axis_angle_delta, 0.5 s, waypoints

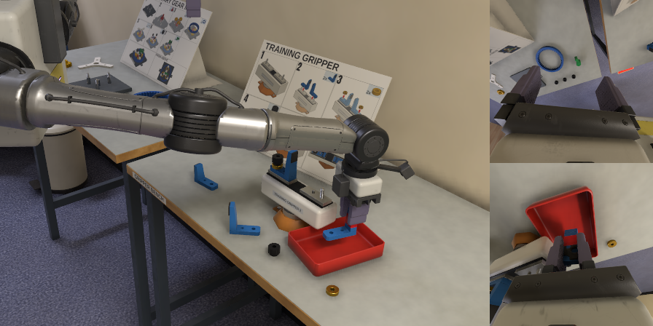R 721 -244 95, 0 0 -100, 29 -96 0, 21. L 392 453 341, 0 0 -100, 0 -100 0, 94. Base. Camera 432 -1179 745, 6 87 -49, 100 -6 2

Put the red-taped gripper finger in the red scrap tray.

right position: 0.2 0.1 -4.1; rotation: -0.06 -0.99 -0.11 0.5; gripper: 1.0
left position: 0.0 0.0 0.0
base: 0.0 0.0 0.0
